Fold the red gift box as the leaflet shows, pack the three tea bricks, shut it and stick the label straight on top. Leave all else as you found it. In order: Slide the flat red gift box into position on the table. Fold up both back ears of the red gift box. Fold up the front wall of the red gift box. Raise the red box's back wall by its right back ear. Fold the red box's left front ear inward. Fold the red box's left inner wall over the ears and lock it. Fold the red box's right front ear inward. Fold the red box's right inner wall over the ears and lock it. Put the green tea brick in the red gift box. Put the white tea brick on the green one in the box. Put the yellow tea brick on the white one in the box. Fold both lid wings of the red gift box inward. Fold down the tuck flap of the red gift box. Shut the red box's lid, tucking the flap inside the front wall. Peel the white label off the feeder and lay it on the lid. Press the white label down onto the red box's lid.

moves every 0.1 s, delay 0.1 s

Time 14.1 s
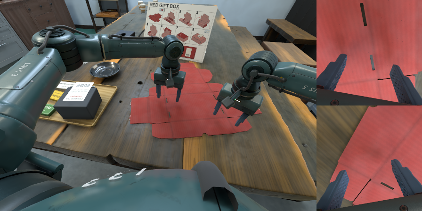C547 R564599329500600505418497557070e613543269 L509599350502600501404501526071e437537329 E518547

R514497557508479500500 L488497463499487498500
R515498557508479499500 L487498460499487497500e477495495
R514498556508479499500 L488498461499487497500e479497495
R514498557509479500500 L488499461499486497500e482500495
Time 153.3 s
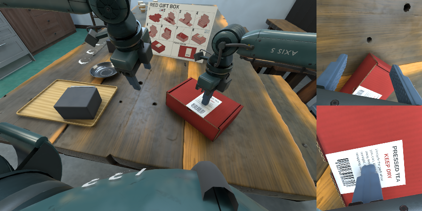C547 R543588332500600500575500566000e596525281 L488561335514593533535464586070e407505308 E518547

R505500501
R512495502
R525495504
R533498504
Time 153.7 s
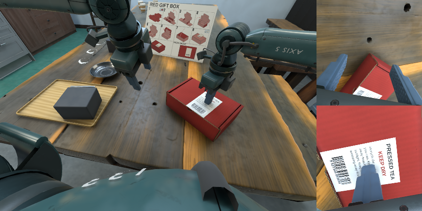C547 R548587333500600500575500566000e599525279 L488561335513593533535464586070e407505308 E518547

R525505502
R509509501
R500507500
R499505500
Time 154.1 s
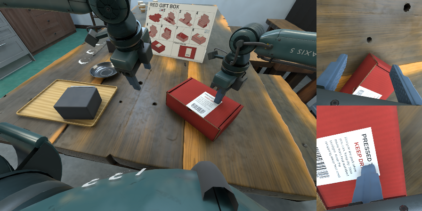C547 R554588334500600500575500566000e603526277 L488561335514593533535464586070e407505308 E518547

R497500498e499494499
R493495494e498493500
R483496487
R478501483
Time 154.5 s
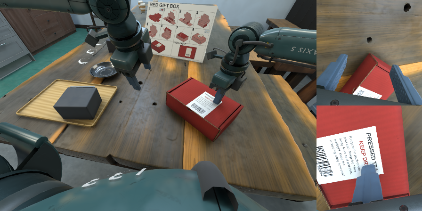C547 R551587331500600500575500566000e602524276 L488561335513593533535464586070e406505308 E518547

R484507488
R494509495
R499506499
R499505499
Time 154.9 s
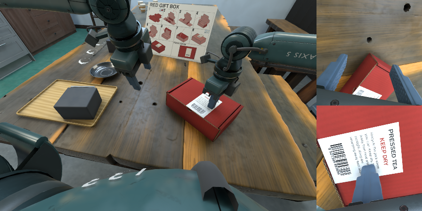C547 R547588328500600501575499566000e601524277 L488561335513593533535464586070e407505308 E518547

R496500497
R492495493
R484496486
R479501482
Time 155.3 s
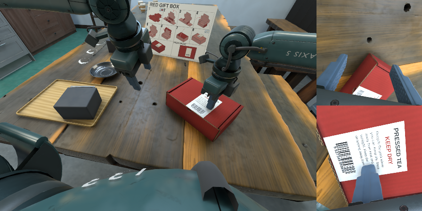C547 R543587325500600500575500566000e601523277 L488561335513593533535464586070e406505308 E518547

R485507487
R495509496
R500507500
hold
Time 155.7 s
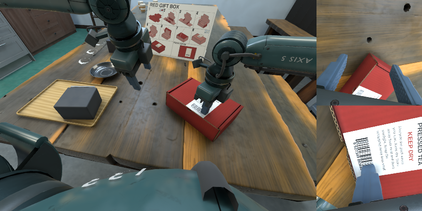C547 R539589322500600500575500566000e600524278 L488561335513593533535464586070e407505308 E518547

hold
R503485498499500500514
R509465497499500500528
R522460494
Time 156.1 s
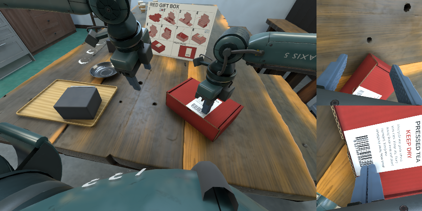C547 R541581321500600500575500566009e601520276 L488561335513593533535464586070e407505308 E518547

R533471490500500500533
R539478488e526490472
R540480487500500500529
R541480486
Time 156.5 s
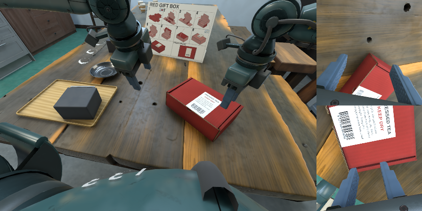C547 R556571316500600500575500566045e611516265 L488561335514593533535464586070e406505308 E518547

R541480487500500500525
R542480487
R538482488
R524489492
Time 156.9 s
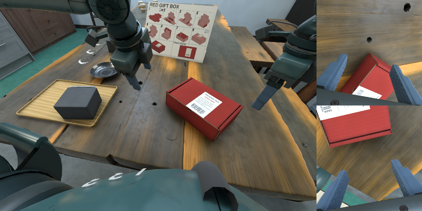C547 R574562310500600500575500566070e620516252 L488561335514593533535464586070e406505308 E518547

hold
hold
R500500501
hold
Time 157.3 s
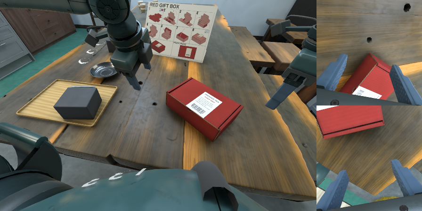C547 R576561310500600500575500566070e621516251 L488561335513593533535464586070e406505308 E518547

R500500500
hold
hold
hold
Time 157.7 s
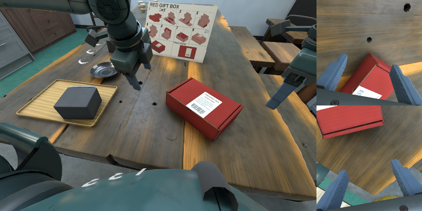C547 R576561310500600500575500566070e621516251 L488561335513593533535464586070e406505308 E518547

hold
hold
hold
hold
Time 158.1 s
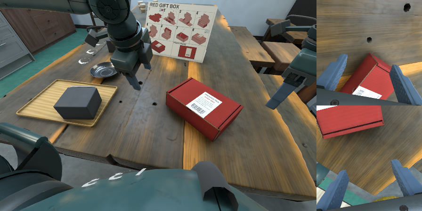C547 R576561310500600500575500566070e621516251 L488561335513593533535464586070e407505308 E518547

hold
hold
hold
hold
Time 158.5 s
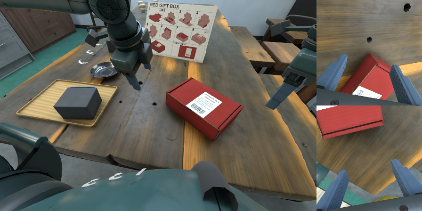C547 R576561310500600500575500566070e621516251 L488561335513593533535464586070e407505308 E518547

done
